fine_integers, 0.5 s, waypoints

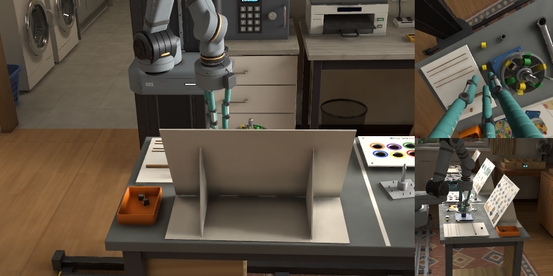R 367 205 906, -11 2 -99, -31 95 6, 28. Base. Camera 1819 334 1593, -89 -10 -45, -9 100 -4
36717,20490,90622,4735,-29947,-625,2820,0,0,0

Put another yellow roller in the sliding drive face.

36264,20850,84482,3920,-30028,-741,2820,1,-14,0
